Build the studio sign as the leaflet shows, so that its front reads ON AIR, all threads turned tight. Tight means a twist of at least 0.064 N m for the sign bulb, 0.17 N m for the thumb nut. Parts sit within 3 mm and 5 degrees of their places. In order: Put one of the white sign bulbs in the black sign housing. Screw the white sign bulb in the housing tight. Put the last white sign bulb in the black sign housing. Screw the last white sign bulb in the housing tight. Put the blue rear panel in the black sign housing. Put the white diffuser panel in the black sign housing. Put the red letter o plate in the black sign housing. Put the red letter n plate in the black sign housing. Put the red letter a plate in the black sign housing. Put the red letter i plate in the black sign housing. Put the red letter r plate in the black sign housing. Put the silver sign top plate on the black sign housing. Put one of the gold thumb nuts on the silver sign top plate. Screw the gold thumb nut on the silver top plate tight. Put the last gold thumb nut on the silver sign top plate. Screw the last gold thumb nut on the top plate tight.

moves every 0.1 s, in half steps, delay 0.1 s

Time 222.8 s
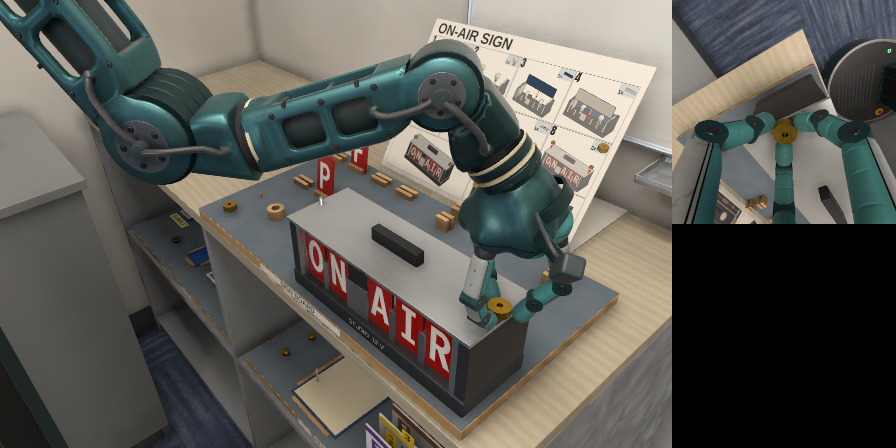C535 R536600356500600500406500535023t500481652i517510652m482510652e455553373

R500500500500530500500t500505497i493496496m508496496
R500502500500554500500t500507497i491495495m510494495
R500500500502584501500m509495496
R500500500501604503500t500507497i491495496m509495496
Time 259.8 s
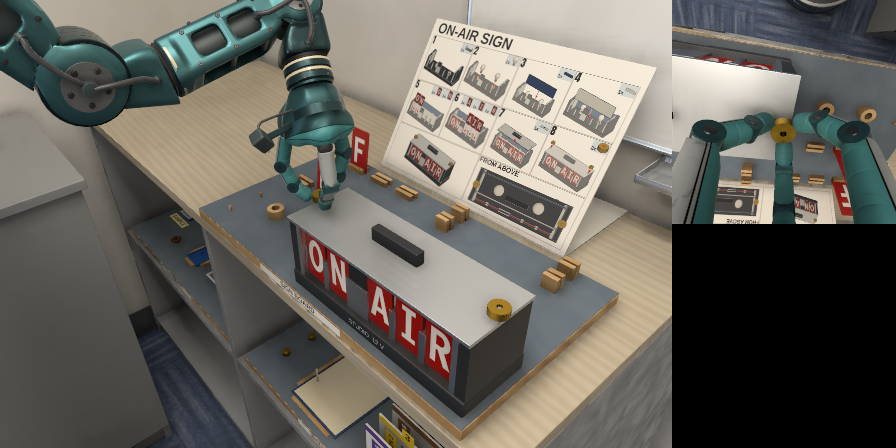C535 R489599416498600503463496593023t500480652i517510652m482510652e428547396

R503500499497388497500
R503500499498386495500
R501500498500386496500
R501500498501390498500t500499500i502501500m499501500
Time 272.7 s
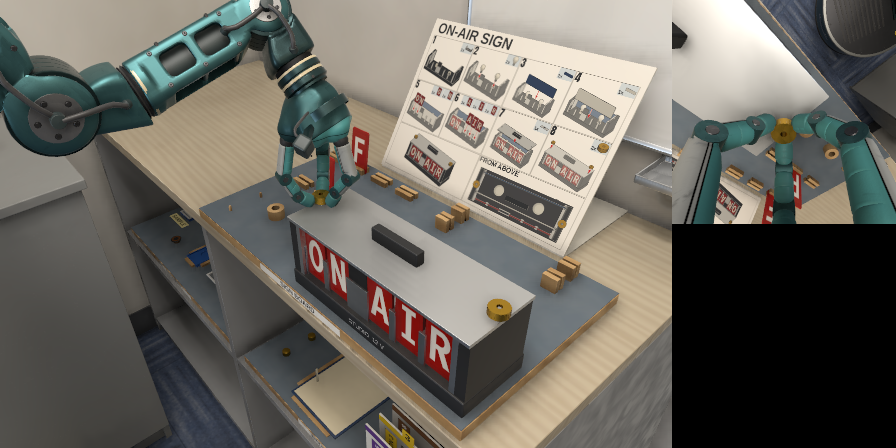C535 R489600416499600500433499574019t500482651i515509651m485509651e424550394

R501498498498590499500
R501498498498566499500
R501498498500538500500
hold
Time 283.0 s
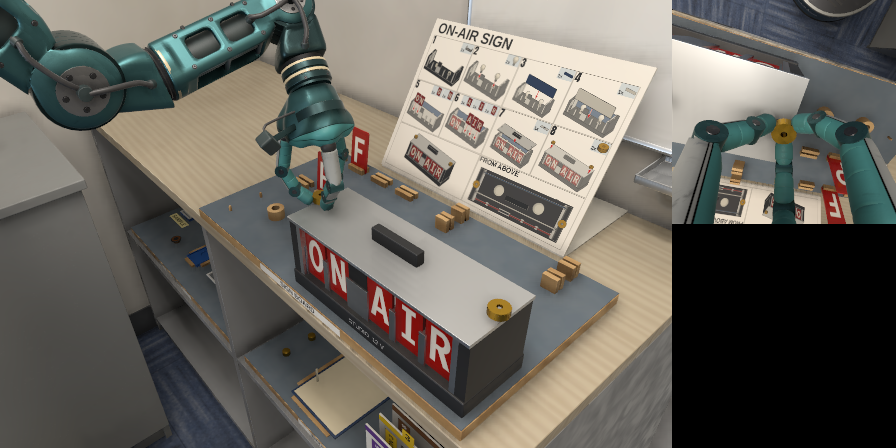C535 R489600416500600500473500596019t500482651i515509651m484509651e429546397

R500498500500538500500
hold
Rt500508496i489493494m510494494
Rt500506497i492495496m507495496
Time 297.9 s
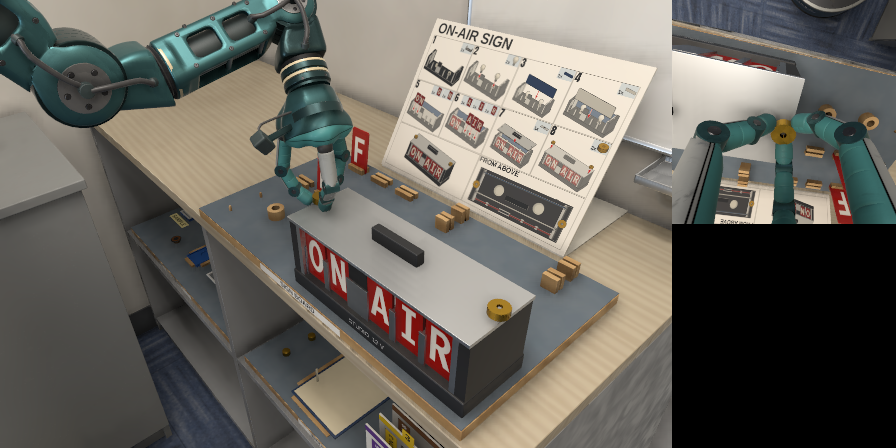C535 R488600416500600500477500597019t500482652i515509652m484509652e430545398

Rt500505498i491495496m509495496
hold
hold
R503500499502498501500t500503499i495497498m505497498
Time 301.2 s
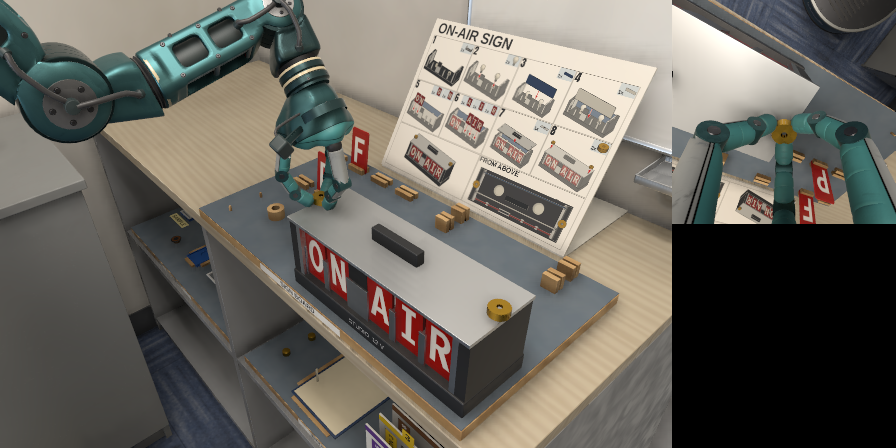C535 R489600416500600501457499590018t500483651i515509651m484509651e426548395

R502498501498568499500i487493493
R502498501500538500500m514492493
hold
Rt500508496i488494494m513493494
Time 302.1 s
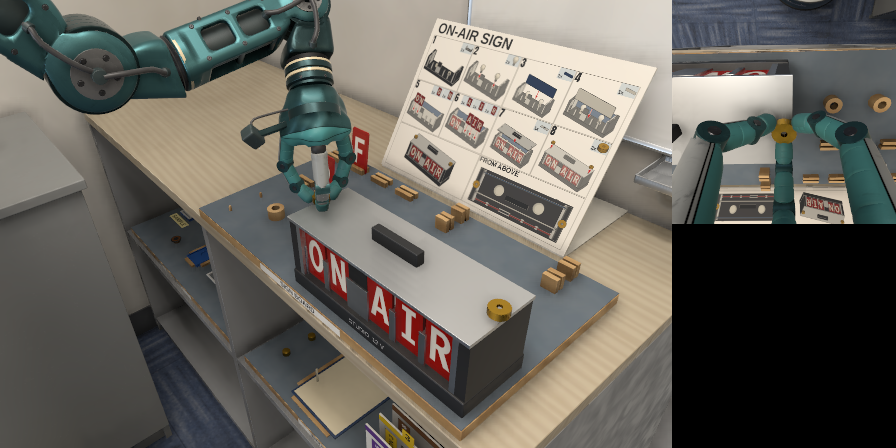C535 R489600416500600500486500599020t500482652i516509652m484509652e431544398

R502500501500448500500t500498500i501501500m498501500
R500502500500420500500t500498500i501501500m498501500
R498502499500398500500
R498500499500390500500i501501499
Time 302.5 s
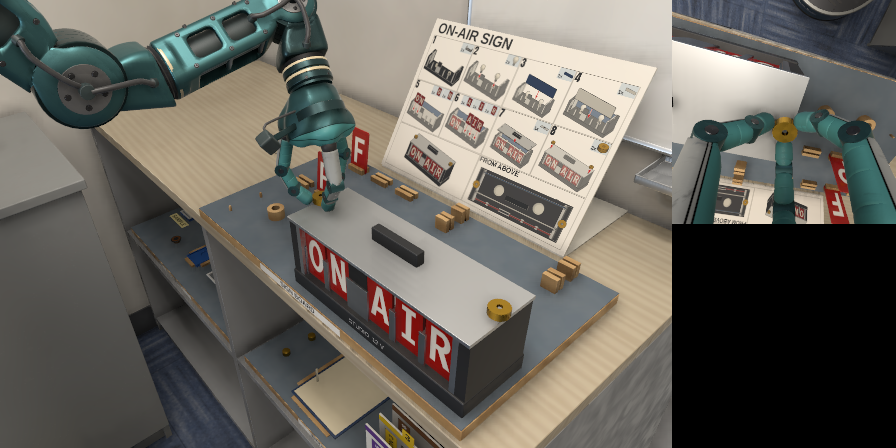C535 R489600416499600500443500582025t500480652i518510652m482510652e423551393

R499500497500390500500
R499500497502388501500
R501500498503392499500t500498500i501501501m499501500
R503500499501410498500
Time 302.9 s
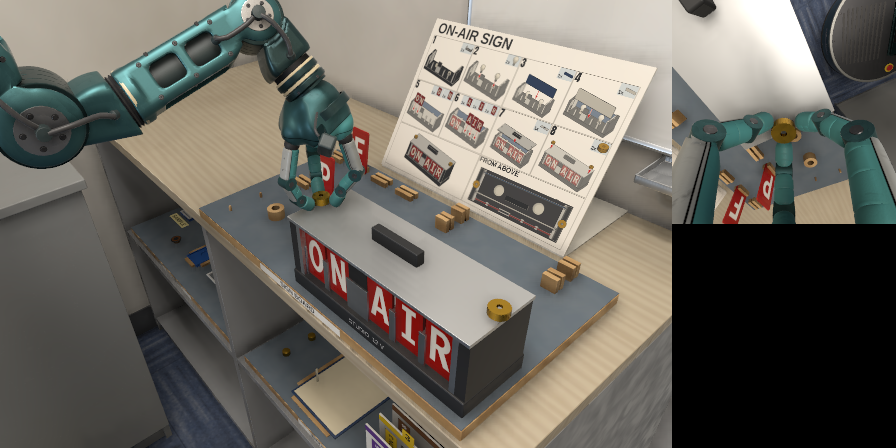C535 R489600416499600500401499513026t500479652i519511651m481511652e415556385

R501500498501432498500i501501501
R500500500500462500500t500499500m499501500
hold
R500500500
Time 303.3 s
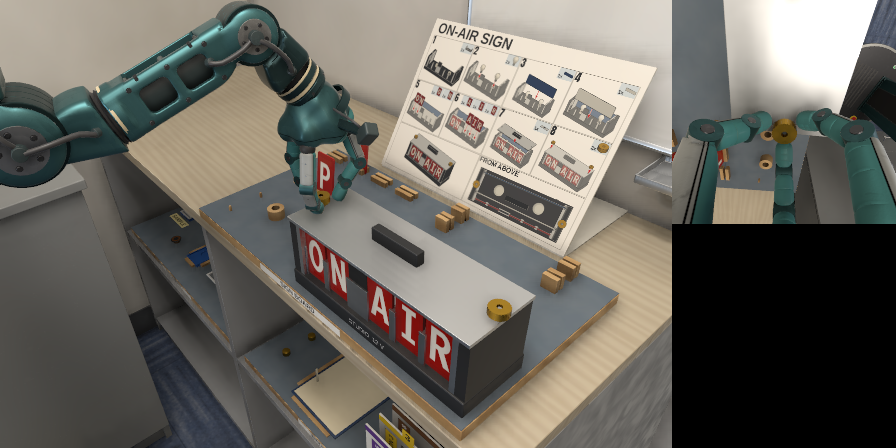C535 R489600416500600500404500472029t500477652i520511652m480512652e414557383

hold
Rt500502500i498499500m502499500
R498500499500502500500t500504500i496498500m504498500
hold
R500500500500504500500t500504500i497498500m504498500
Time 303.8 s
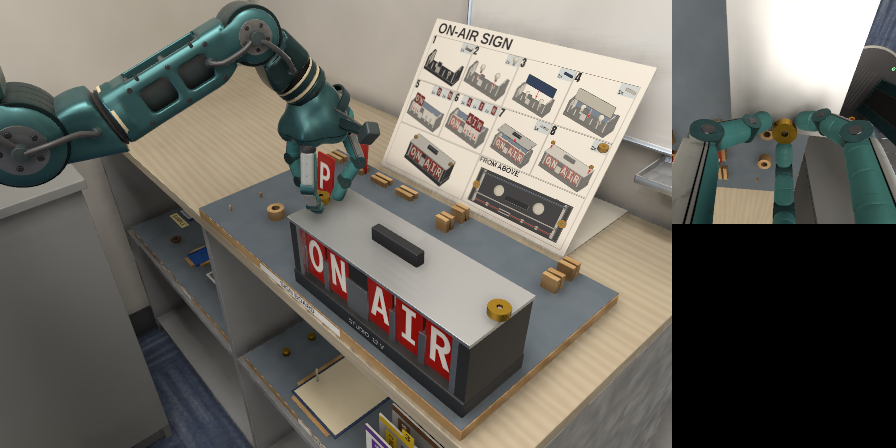C535 R489600416500600500404500472027t500479652i519511652m481511652e414557383

R500500500500510500500t500502499i496498498m504498498
R500500500500530500500t500507497i490494495m509495495
R500500500500552500500t500509496i487493493m512493493
R500500500500578500500t500509496m512493494
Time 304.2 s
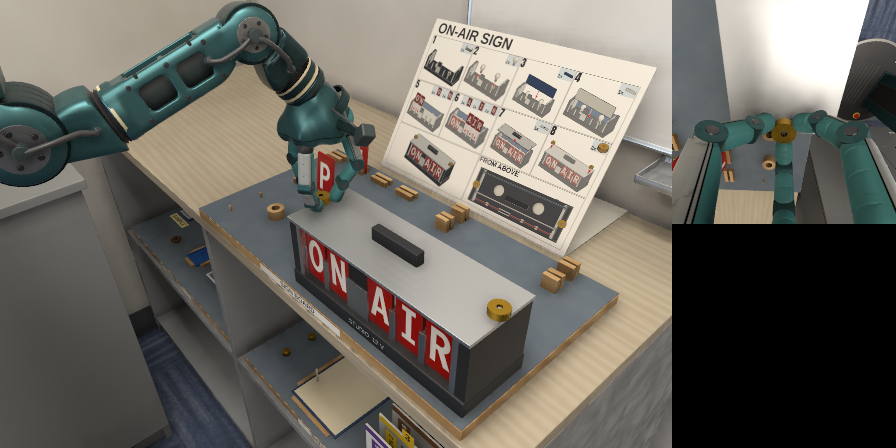C535 R489600416499600500401499488020t500482651i515509651m484509651e414556384

R500500500500600500500m512493494
R501498503498608499500t500510495i487493493m514492492
R501498503498610499500
R502500501500610500500
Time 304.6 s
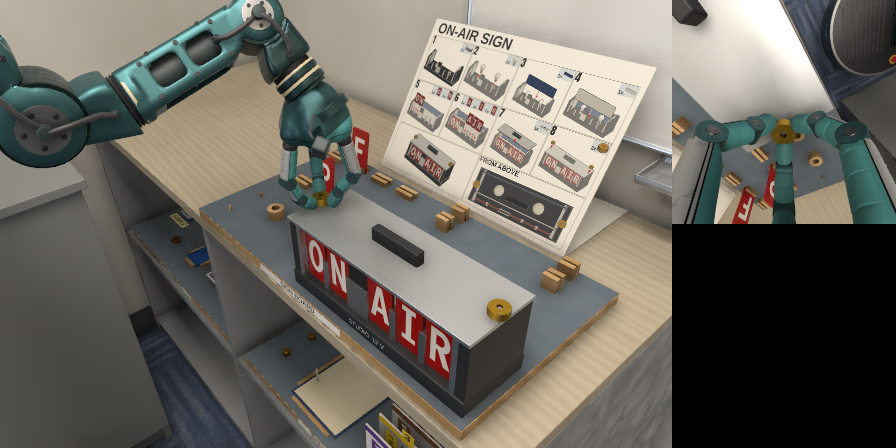C535 R489600416500600500418500558019t500482651i515508651m484509651e421552392

R502498501500606500500
R502498501500590500500
R502498501499566502500
R502498501499536502500
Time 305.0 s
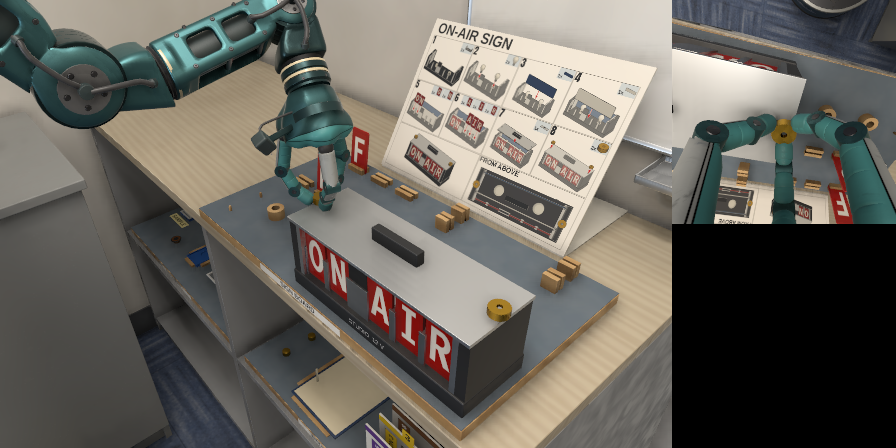C535 R489600416500600500470500596018t500483651i515508651m484509651e428547397

hold
R503498499502502501500
hold
Rt500506498i492495496m509495496
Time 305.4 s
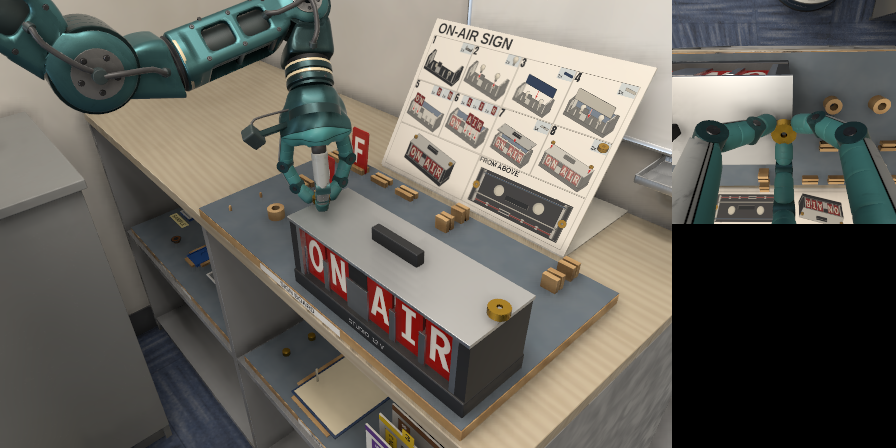C535 R489600416500600500486500599018t500483651i515508651m484509651e431544398

R502498501500498500500t500502499i497498499m503498499
R502498501501492498500t500499500i501500500m499500500
R502500501503472499500t500499500
R502500501502448501500t500499499i501501499m498501499
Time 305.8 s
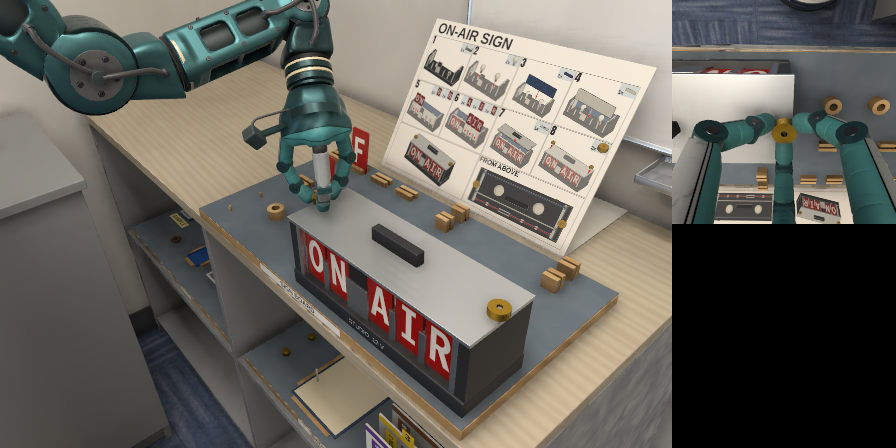C535 R489600416500600500478500597022t500481652i517510652m483510652e429545397

R500500500500420500500t500499499
R500500500500398500500m498501500
R498500499500390500500t500499500m499500500
R499500497501390498500
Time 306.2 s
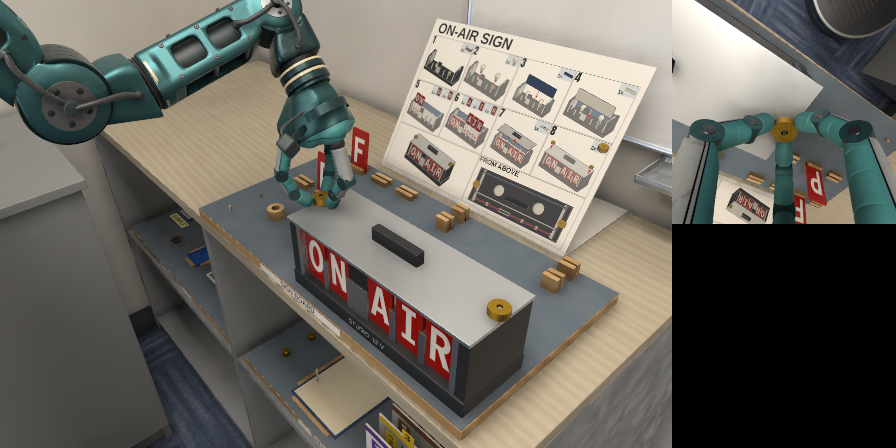C535 R489600416499600500427499568025t500480651i518510652m482511651e423550393

R499500497501390498500
R501500498500392500500i501501500
R503500499500410500500t500498501i502501501m499501501
R503500499501434498500
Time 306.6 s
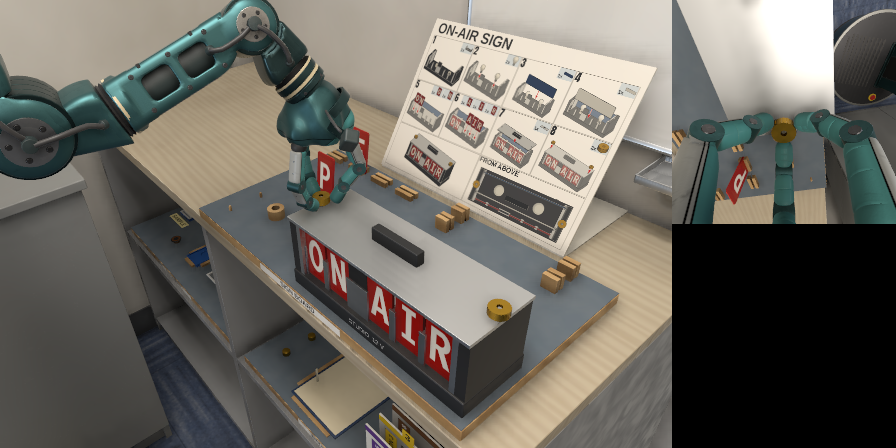C535 R489600416499600500401499488026t500479651i518511651m482511651e415556384

R500502500501464498500t500498501i502501501
R498502499500488500500m499501501
R498500499t500499501
hold
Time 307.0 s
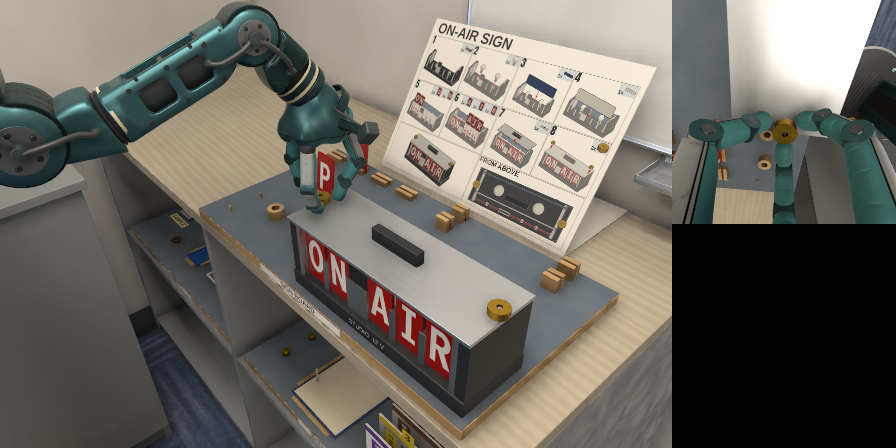C535 R489600416500600500404500472029t500477652i520511652m480511652e414557383

Rt500502500i498499500m502499500
Rt500505500i496498500m504498500
R500500500500502500500t500505500
R500500500500504500500t500502499i498499499m502499499
R500500500500510500500t500505498i493496497m508496497
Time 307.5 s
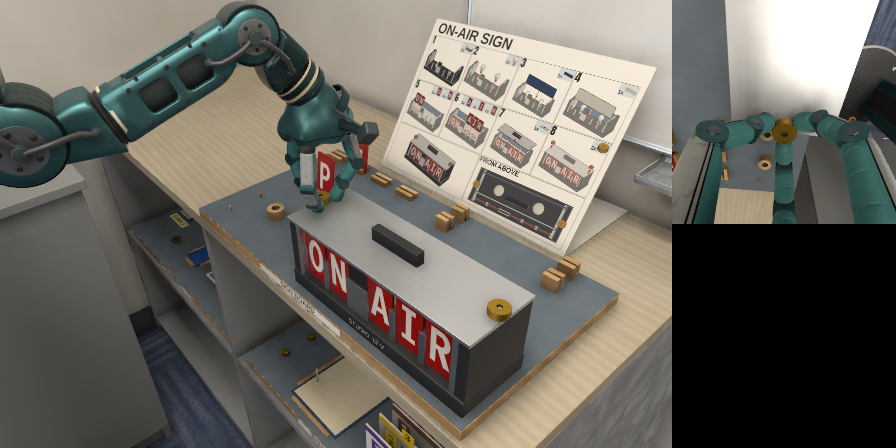C535 R489600416500600500404500473023t500481653i517510652m483510653e414557383

R500500500500530500500t500506497i493496496m508495496
R500500500500554500500t500507497i491495496m510494496
R500500500500580500500t500507497i491495496m510494495
R500498500499600502500
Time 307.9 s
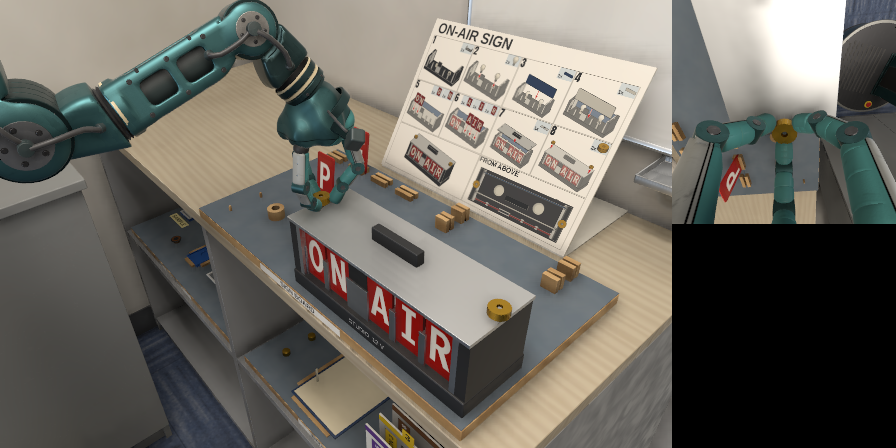C535 R489600416500600500401500512019t500482652i515509651m484509652e415556386

R500498500500608500500t500508496i491494495m511494494
R499500502498612499500t500509496i489494494m512493493
R501498503500612500500i488493494m513492493
R502498501500608500500t500510496
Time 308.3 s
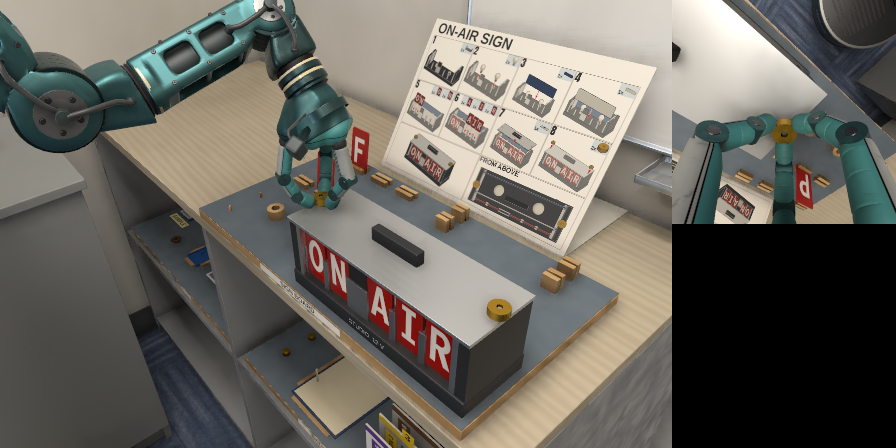C535 R489600416500600500433500574019t500482651i515509651m484509652e421552392

R502498501500590500500i488493493
R502498501499566502500
R502498501500536500500
R502498501500512500500
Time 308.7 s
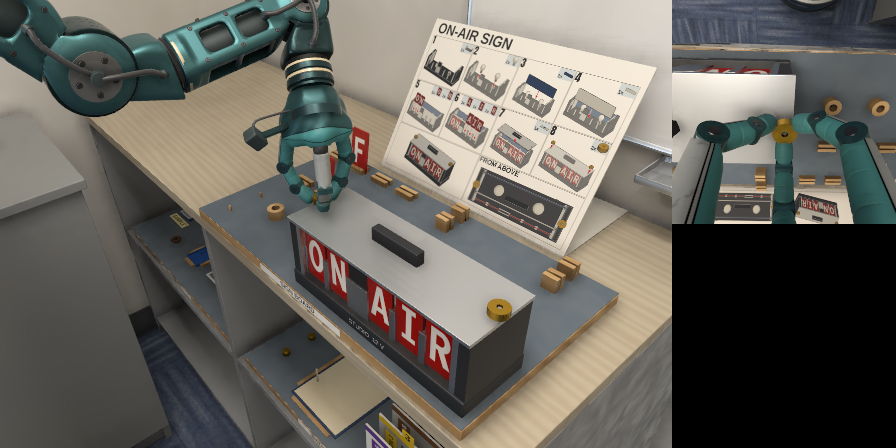C535 R489600416500600500488500599019t500483652i515509651m485509652e431544398

Rt500508496i489493494m511493494
hold
Rt500506497i492495496m508495496
Rt500502499i497498499m503498499
R502498501500494500500t500499500i501500500m499500500
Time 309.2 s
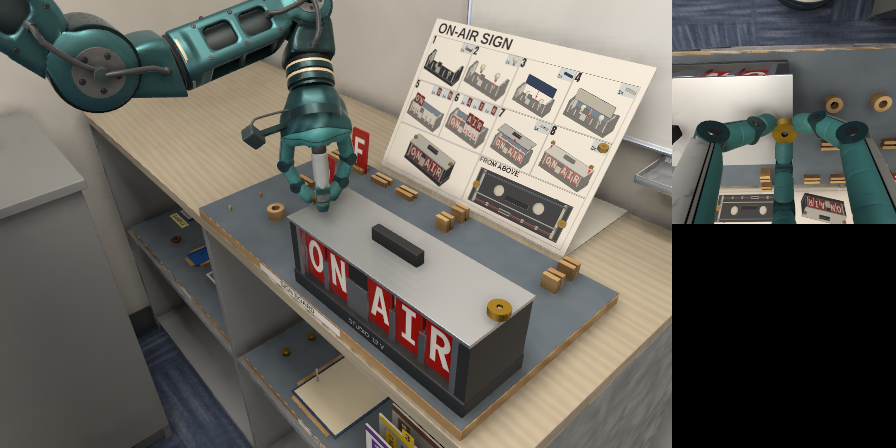C535 R489600416500600500488500599019t500482652i515509651m484509652e431544398

R502498501500472500500t500499500m499501500
R500500500502446501500t500498500i501501500m498501500
R498502499502418501500t500498500i501501499m498501500
R498502499501398498500t500498500m498501500
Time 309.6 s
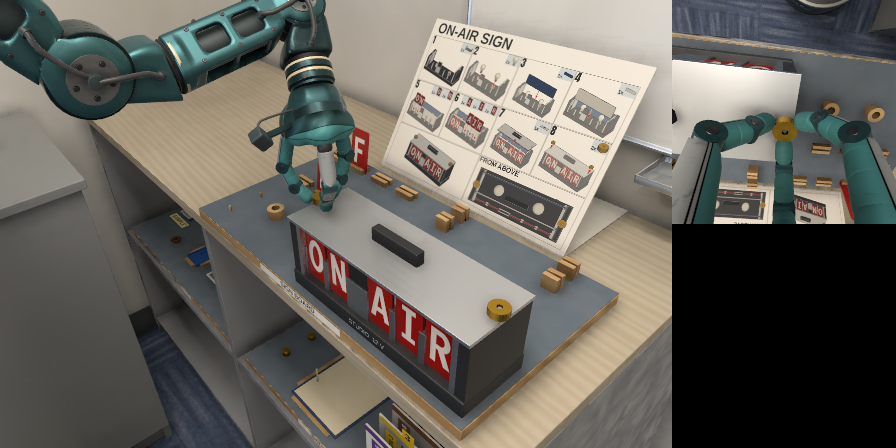C535 R489600416499600500461499592024t500480652i518510652m483510652e426548395

R498500499501390498500
R498500499500388500500
R499500497500388500500t500499500m499501500
R501500498501392498500t500498500i501501501
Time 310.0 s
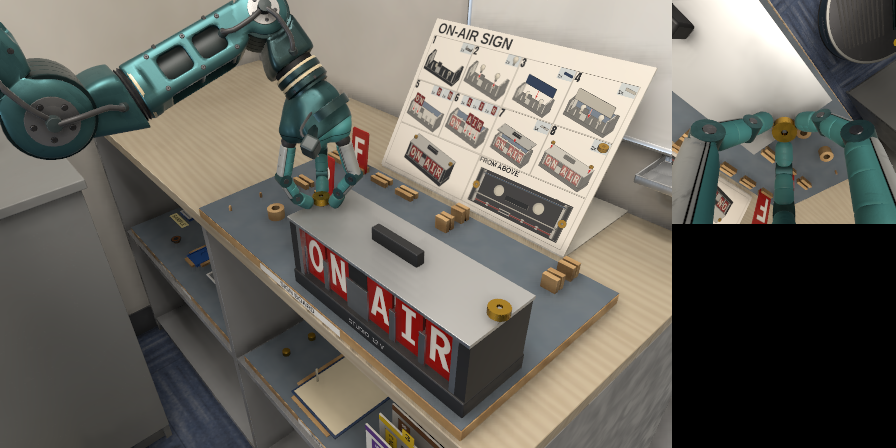C535 R489600416499600500406499533026t500479652i519511651m481511652e416555387

R501500498501410498500m498501500
R501500498501432498500i502501501
R501500498500462500500
hold
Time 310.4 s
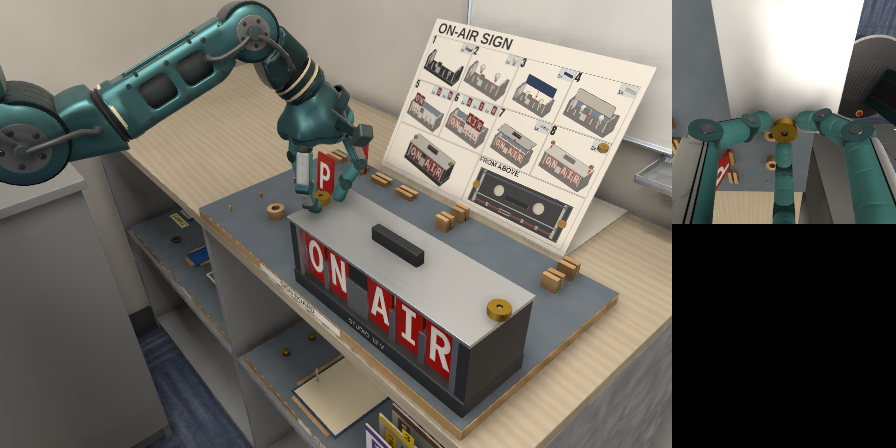C535 R489600416500600500403500477029t500477652i520511652m480512652e414557383

R500500500
hold
Rt500502500i498499500m501499500
Rt500507500i493496500m506496500
R500500500500502500500t500504500i498499500m502499500
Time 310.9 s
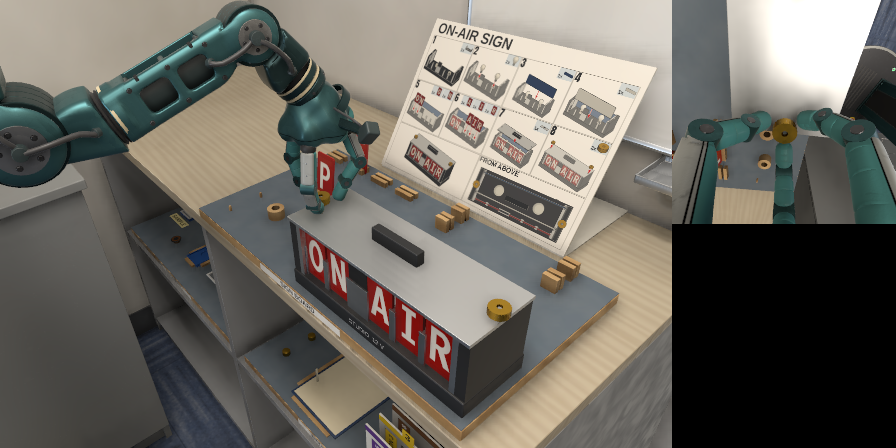C535 R489600416500600500404500472029t500478652i520511652m480512652e414557383

R500500500500506500500t500506498i491495496m508495497
R500500500500510500500t500513494i483490490m518490490
R500500500500528500500t500515492i480488488m521488488
R500500500500550500500
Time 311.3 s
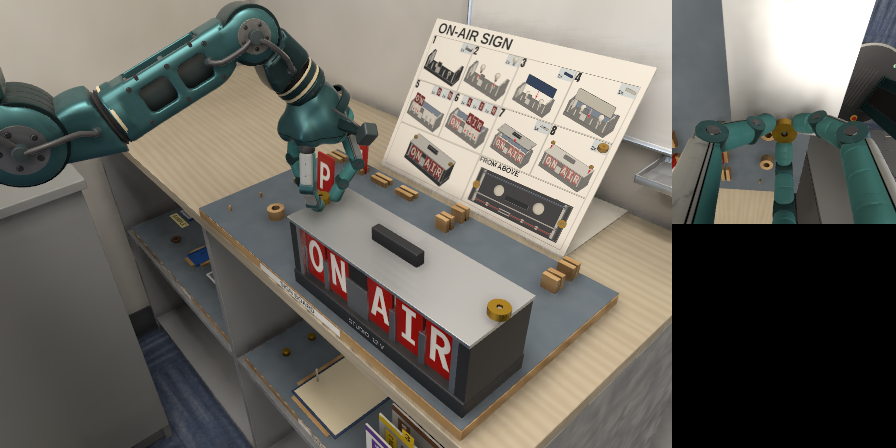C535 R489600416500600500402500479019t500483651i515509651m484509651e414557384

R500498500500574500500
R498498499500594500500i481489488
R500500500500604500500t500515492i479488487m521488487
R499500502500606500500t500518491i477486485m523486485
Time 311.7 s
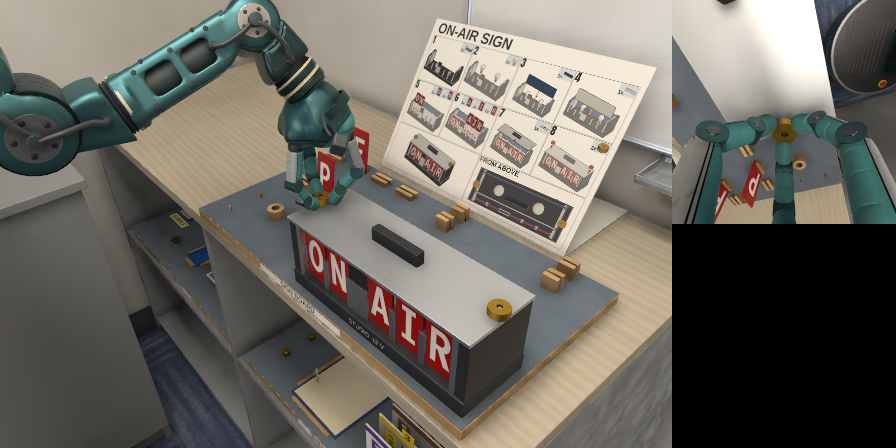C535 R489600416500600501404499528018t500483651i515509651m484509651e416555387

R499498502497604501500t500519489i474485482m526485482
R499498502497600501500t500520489
R500498500500584500500
R500498500500564500500i473484481
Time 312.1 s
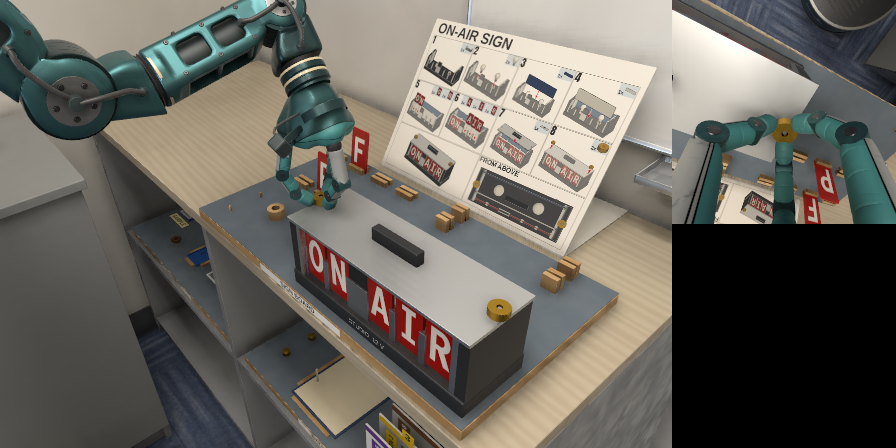C535 R489600416500600500451500587017t500483651i515509651m485509651e425549395

R500498500500536500500
hold
hold
hold
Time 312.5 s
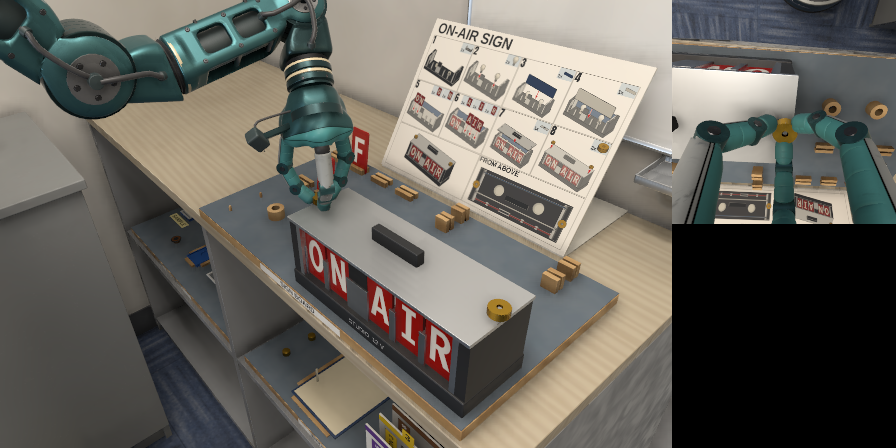C535 R489600416500600500479500598017t500484651i515509651m485509651e430545397

hold
R501496503
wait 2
R501496503500498500500t500510495i486491492m514492492
R501496503500494500500t500499500i499500500m501500500
R501496503500474500500i501500500m499500500
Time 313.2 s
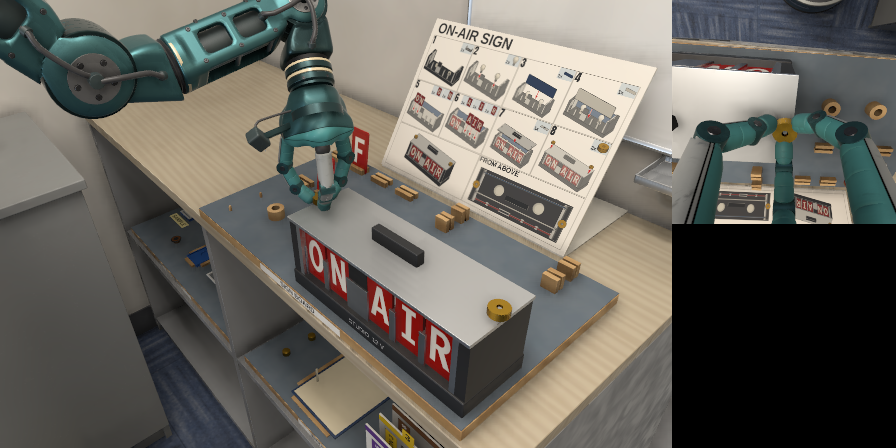C535 R489600416499600500477500597018t500483651i515509651m485509651e430545397

R501498503501450498500t500499500i501501500m499501500
R500500500501424498500t500499500i501500499m498501500
R498500499500404500500m498501500
R498500499500396500500t500499499
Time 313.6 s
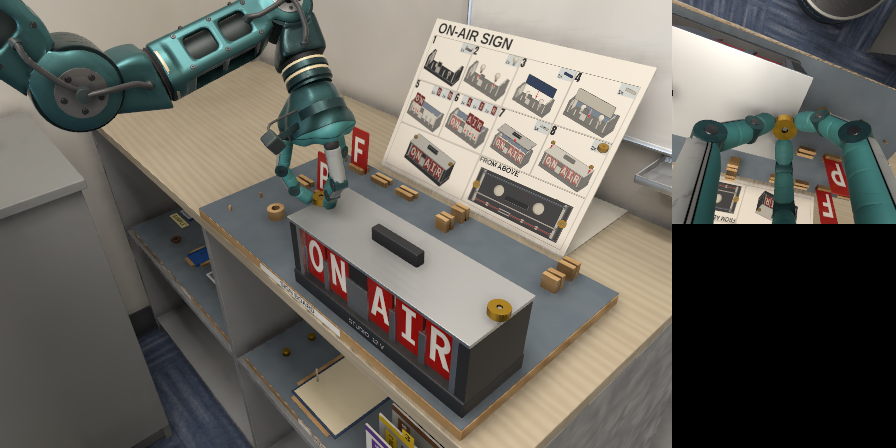C535 R489600416500600500438500578024t500480652i519511652m483510651e422551393

R499502497500394500500
R499502497500394500500
R501500498500398500500
R501500498501416498500
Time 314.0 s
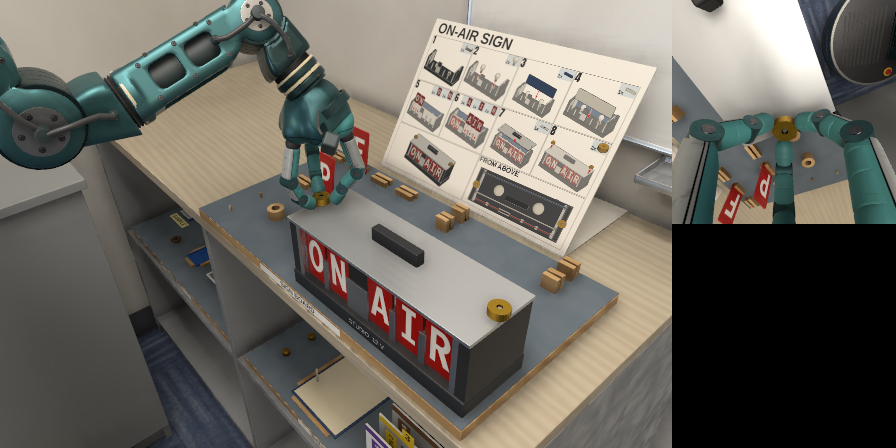C535 R489600416499600500401499511025t500480651i518511651m482510651e415556386

R501500498501436498500
R500500500500464500500
Rt500499501i501501500m499501500
hold
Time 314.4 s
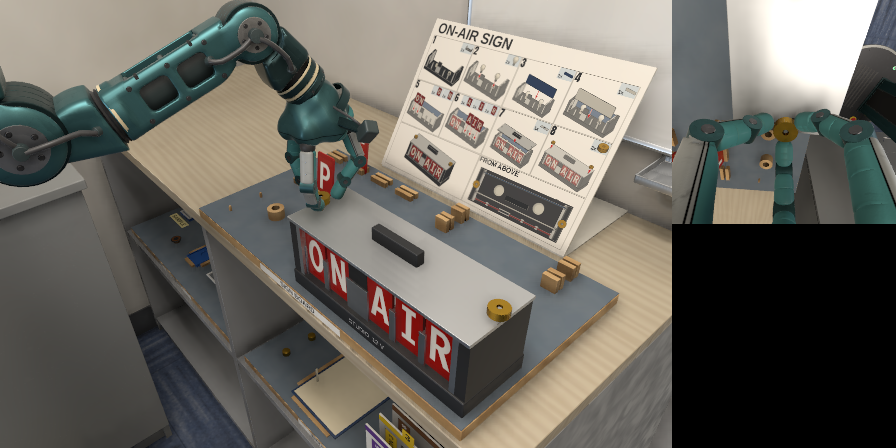C535 R489600416500600500404500472025t500479651i518510651m482510651e414557383

hold
Rt500499501i501500501m499501501
Rt500499501
R499502497t500498501i501501501m498501501
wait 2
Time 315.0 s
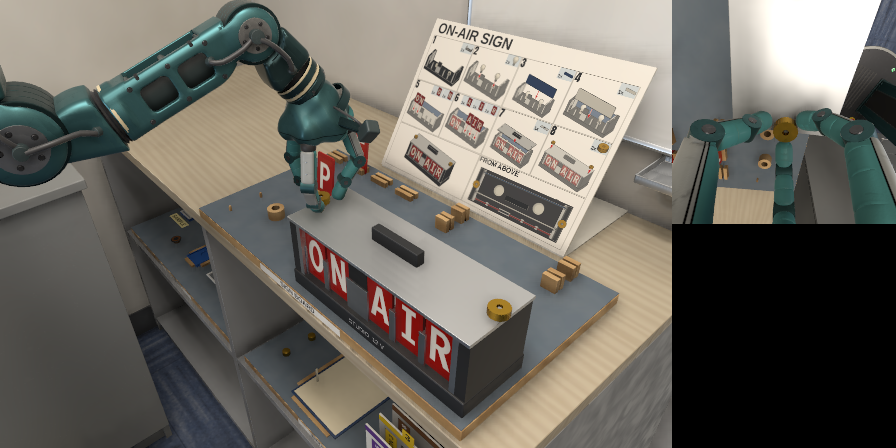C535 R489600416500600500404500472029t500477652i520511652m480511652e414557383

hold
R500500500500502500500t500505500i495497500m505497500
Ri491495500m509495500
R500500500500504500500t500505500i496497500m504497500
R500500500500510500500t500505500i498499500m500500499
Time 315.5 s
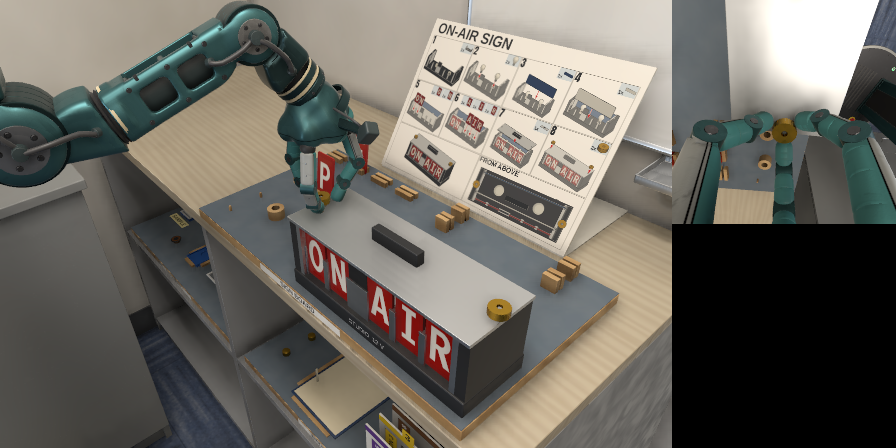C535 R489600416500600500404500473022t500481653i516509653m483510653e414557383

R500500500500528500500t500504498i493496496m507496496
R500500500500550500500t500513493i482489489m519489489
R499500502500574500500t500520489i473485482m527484483
R499500502500594500500t500516492i478488487m523487487
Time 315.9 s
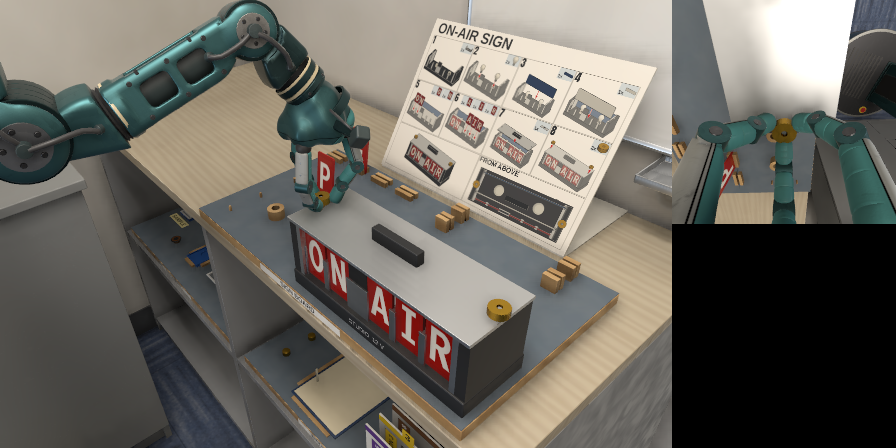C535 R489600416500600500400500501018t500483652i515508652m484509652e415556386

R499498502500604500500t500518490i476486484m526485484
R500498504500606500500t500520489i473485482m529484481
R502500505500606500500t500522487i471484479m532482477
R502498505498602499500t500521488i471484479m531482478
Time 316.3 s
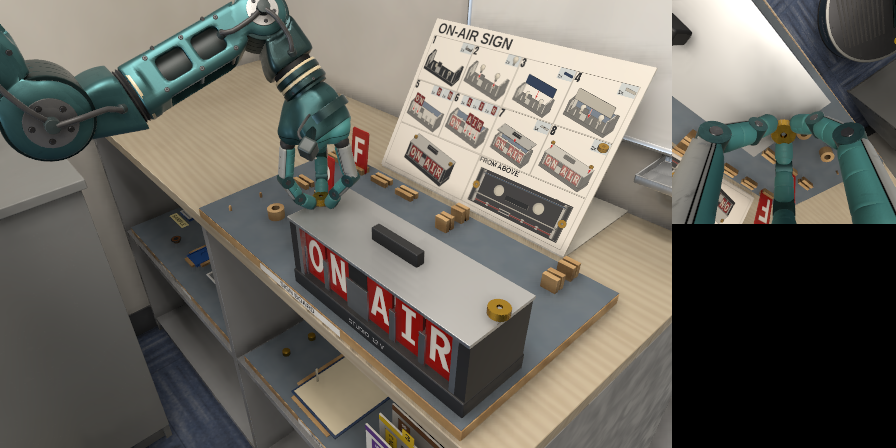C535 R489600416500600501428499569017t500484652i514508652m484509652e422551393

R504498502497586501500t500523487i471484479
R503500497499566502500i472485480m528484480
R502498495500538500500
R502498496500516500500
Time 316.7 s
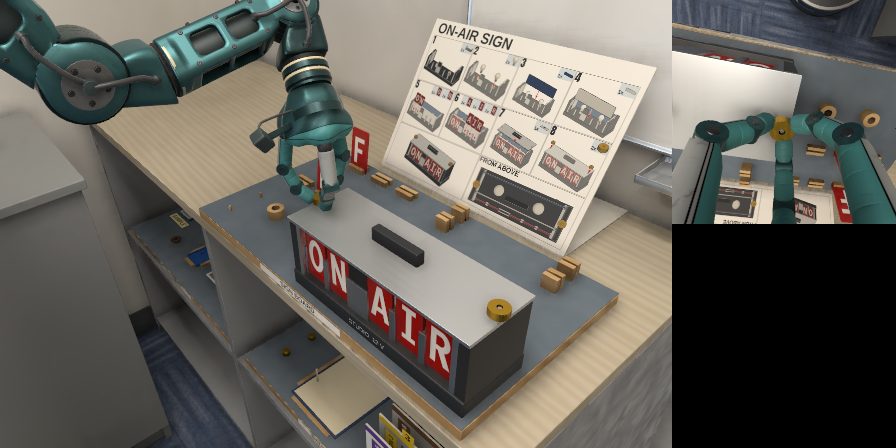C535 R489600416500600500475500597017t500481652i514508652m486508652e429546397

Rt500524486i471483478
hold
R498500499t500517491i476486485m521488487
Rt500506497i491495496m508496496
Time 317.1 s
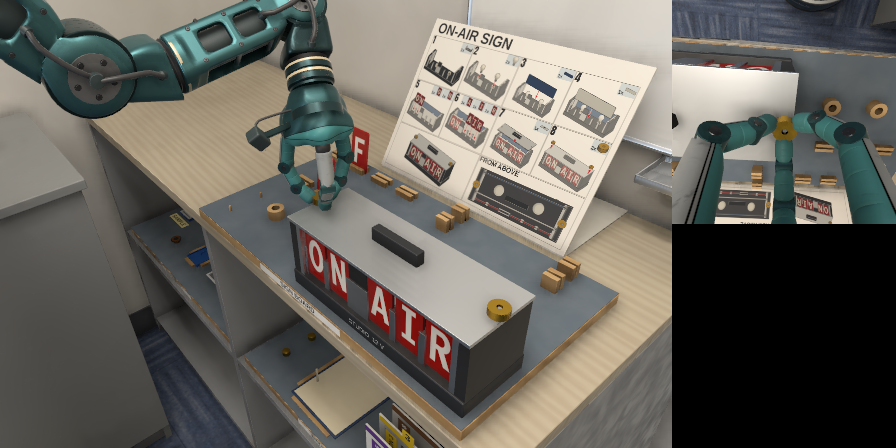C535 R489600416500600500478500598017t500483651i516509652m487508652e430545397

Rt500499500i500500501m499500500
Rt500499500i501500500
Rt500498500i501501500m499501500
Rt500498500i501501499m499501499
Rt500494500i505503499m495503499
Rt500488500i510506499m488507499
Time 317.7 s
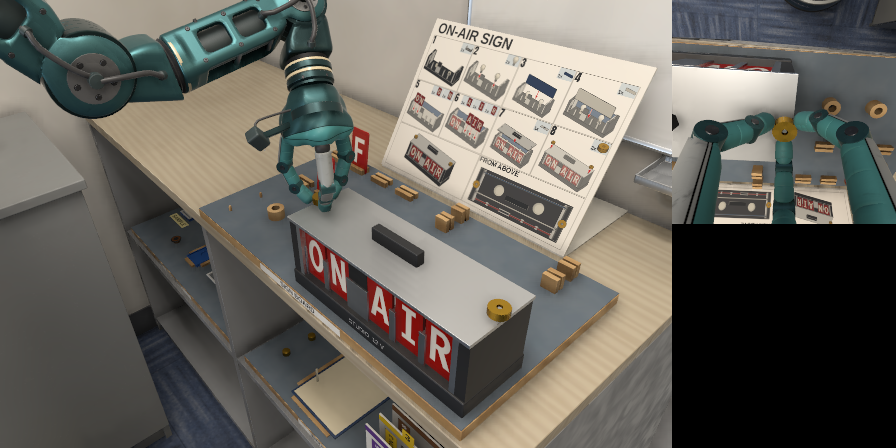C535 R489600416500600500479500598023t500480652i518510653m483510652e430545397

Rt500484500i513508500m484509500
Rt500482500i515509500m483510501
Ri512507500m488507501
hold
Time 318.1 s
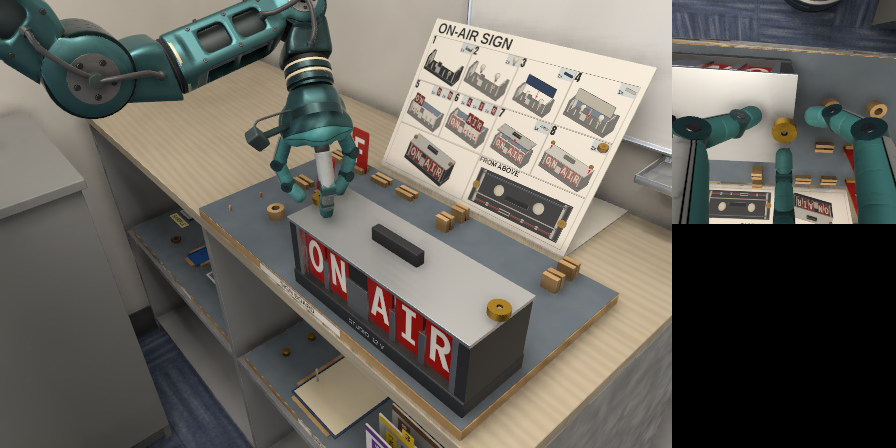C535 R489600416500600500479500598060t500461652i532519652m467519652e430545397

hold
hold
R500498500500498500500
R500498500500488500500
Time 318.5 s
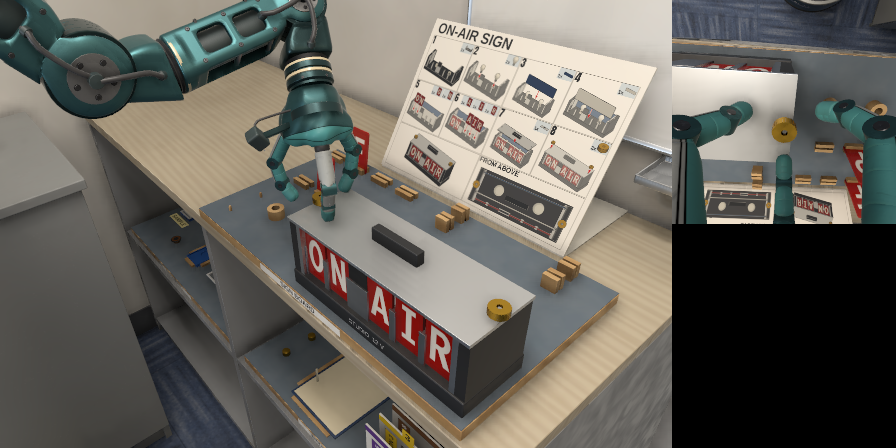C535 R489600416500600500478500598070t500457652i537522652m463521652e430545397

R500496500500478500500
R500492500500470500500
R500488500500464500500
R500482500500462500500
